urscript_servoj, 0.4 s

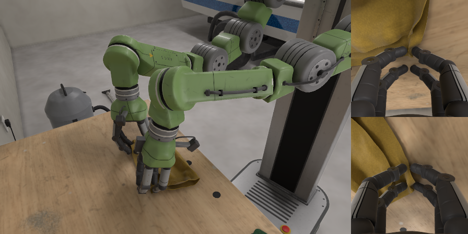R joints 4 37 28 50 132 140 172, 667 -218 897, 10 9 -99, 67 -74 0, 5, tips 18 -11 146, 18 9 147, -18 14 146, -18 -12 146. L joints -23 68 0 31 152 99 51, 726 -82 901, 24 -14 -96, 52 85 0, 6, tips 18 10 147, 18 -12 146, -18 -10 147, -18 9 147. Torso joints 643. Camera 943 247 1364, -56 -59 -58, -71 70 -3
servoj([0.0764, 0.6417, 0.4806, 0.8794, 2.3066, 2.4426, 2.9949]) # right
rq_move(246) # right
set_thumb([0.018, -0.011, 0.146]) # right
set_index([0.018, 0.009, 0.147]) # right
set_middle([-0.018, 0.014, 0.146]) # right
set_ring([-0.018, -0.012, 0.146]) # right
servoj([-0.3944, 1.1790, 0.0008, 0.5418, 2.6509, 1.7304, 0.8823]) # left
rq_move(242) # left
set_thumb([0.018, 0.010, 0.147]) # left
set_index([0.018, -0.012, 0.146]) # left
set_middle([-0.018, -0.010, 0.147]) # left
set_ring([-0.018, 0.009, 0.147]) # left
set_torso([0.643])

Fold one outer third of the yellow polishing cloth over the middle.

servoj([0.0706, 0.6249, 0.4903, 0.8904, 2.3003, 2.4537, 2.9934]) # right
rq_move(255) # right
set_thumb([0.018, -0.005, 0.146]) # right
set_index([0.018, 0.002, 0.146]) # right
set_middle([-0.018, 0.008, 0.146]) # right
set_ring([-0.018, -0.006, 0.146]) # right
servoj([-0.4015, 1.1713, 0.0004, 0.5466, 2.6534, 1.7304, 0.8894]) # left
rq_move(255) # left
set_thumb([0.018, 0.002, 0.146]) # left
set_index([0.018, -0.006, 0.146]) # left
set_middle([-0.018, -0.002, 0.146]) # left
set_ring([-0.018, 0.001, 0.147]) # left
